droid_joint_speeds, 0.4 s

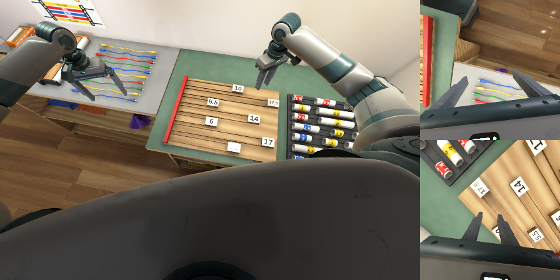R joints 42 48 -44 100 61 -100 18, 582 -366 923, 0 0 -100, -32 95 0, 42. L joints 62 45 -66 88 70 -92 39, 648 328 948, 0 0 -100, 0 100 0, 128. Torso joints 834. Base. Head -12 68. Camera 112 -13 1534, 37 -8 -93, -21 -98 0

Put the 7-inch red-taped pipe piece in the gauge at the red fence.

[-0.20, 0.45, 0.06, -0.08, 0.20, 0.32, -0.95, 0.67, 0.00, 0.00, 0.00, 0.00, 0.00, 0.00, 0.00, 0.00, 0.000, 0.000, 0.000, 0.000, 0.00, 0.00]
